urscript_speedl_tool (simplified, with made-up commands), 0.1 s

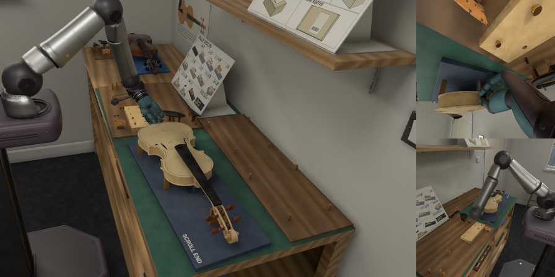R -149 695 1228, 45 0 -89, 40 89 20, 4, tips 15 37 124, 23 54 125, 6 58 126, -10 43 56, -22 42 51. Base. Camera 775, 4 52 86, 100 -8 0

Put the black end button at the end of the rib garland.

speedl(in_tool([0.001, -0.001, -0.003, 0.00, 0.00, 0.00]), a=5)
rq_move(255)
set_thumb([-0.003, -0.009, 0.001])
set_index([0.000, 0.000, 0.000])
set_middle([0.000, 0.000, 0.000])
set_ring([0.000, 0.000, 0.000])
set_little([0.000, 0.000, 0.000])
set_base([0.000, 0.000, 0.00])
